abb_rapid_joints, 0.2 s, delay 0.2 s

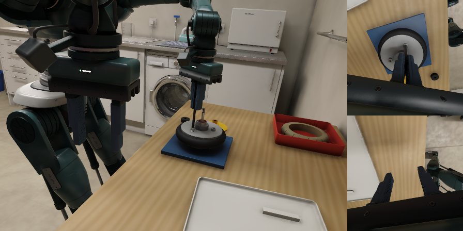R joints 50 97 -56 121 91 -84 115, 316 -431 193, -1 -1 -100, -100 0 1, 49. L joints 97 -5 -110 77 -78 71 130, 432 -93 145, -1 -1 -100, -79 61 0, 5. Torso joints 437. Base. Camera 477 -728 371, -15 91 -38, 98 19 6
T_ROB_R: MoveAbsJ [50.3,97.0,-55.5,120.9,91.4,-84.3,115.3], vmax, fine, tool0;
T_ROB_R: g_MoveTo 48.9;
T_ROB_L: MoveAbsJ [97.0,-4.7,-110.1,76.8,-77.5,71.4,130.2], vmax, fine, tool0;
T_ROB_L: g_MoveTo 5.3;
Set_torso [437.1];
Set_base [0.0,0.0,0.0];

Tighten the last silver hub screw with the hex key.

T_ROB_L: MoveAbsJ [94.5,-4.6,-107.1,75.6,-80.5,73.9,77.6], vmax, fine, tool0;
T_ROB_L: g_MoveTo 0.0;
